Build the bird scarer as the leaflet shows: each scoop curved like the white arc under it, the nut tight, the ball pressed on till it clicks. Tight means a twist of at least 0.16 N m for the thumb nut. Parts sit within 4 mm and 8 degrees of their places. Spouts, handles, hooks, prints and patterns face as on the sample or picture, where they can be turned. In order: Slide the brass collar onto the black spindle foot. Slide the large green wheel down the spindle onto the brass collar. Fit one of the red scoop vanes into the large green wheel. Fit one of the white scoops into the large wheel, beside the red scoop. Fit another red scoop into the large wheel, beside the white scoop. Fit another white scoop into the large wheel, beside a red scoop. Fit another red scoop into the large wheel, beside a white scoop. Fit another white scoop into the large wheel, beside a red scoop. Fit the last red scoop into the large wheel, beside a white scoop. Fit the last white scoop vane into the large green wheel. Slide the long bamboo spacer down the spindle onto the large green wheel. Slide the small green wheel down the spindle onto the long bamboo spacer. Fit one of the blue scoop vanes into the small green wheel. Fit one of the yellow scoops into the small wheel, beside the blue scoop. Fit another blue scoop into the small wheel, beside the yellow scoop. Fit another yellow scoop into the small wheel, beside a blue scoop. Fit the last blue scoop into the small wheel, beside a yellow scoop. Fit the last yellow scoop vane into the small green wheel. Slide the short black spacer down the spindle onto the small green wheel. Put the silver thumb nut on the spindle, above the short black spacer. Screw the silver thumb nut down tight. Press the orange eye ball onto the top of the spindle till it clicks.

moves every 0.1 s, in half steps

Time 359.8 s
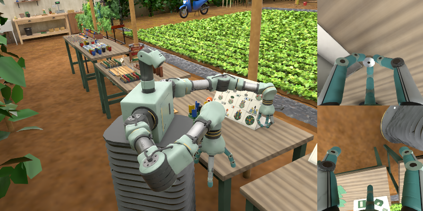C524 R536664457501600500530500595142t500418647i571541647m429541647e486626412 L649718625500600500545500411023t500517646i518489646m483490646e581646639

L458416480
L447440473
L434464467
L424474460
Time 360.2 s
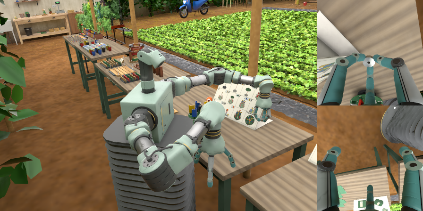C524 R536664457501600500530500595142t500418647i571541647m429541647e486626412 L641706621500600500545500411023t500517646i518489646m483490646e577639648

L414464455
L406448451
L404426449
L404414449
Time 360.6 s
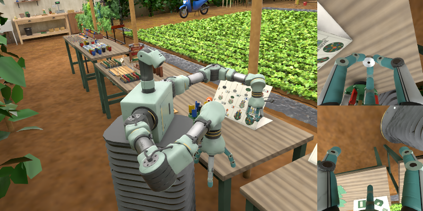C524 R536664457500600500530500595142t500418647i571541647m429541647e486626412 L627699613500600500545500411023t500517646i518489646m483490646e571635657

L412414455t500485493i480512488m520510489
L424422462
L445440472
L462458481
